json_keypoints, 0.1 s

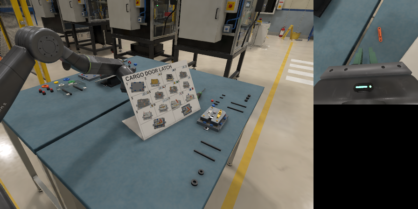R 859 60 60, 53 33 -78, 52 -85 0, 18. Base. Camera 190 -596 553, 69 50 -52, 60 -80 2
{"arm": {"points": [794.8, 21.1, 153.7, 848.9, 76.6, 60.2, 868.6, 44.2, 60.0]}, "base": [0.0, 0.0, 0.000]}

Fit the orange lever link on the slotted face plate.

{"arm": {"points": [850.2, 13.5, 153.1, 905.1, 68.8, 59.8, 924.6, 36.3, 59.8]}, "base": [-0.2, -0.1, 0.000]}
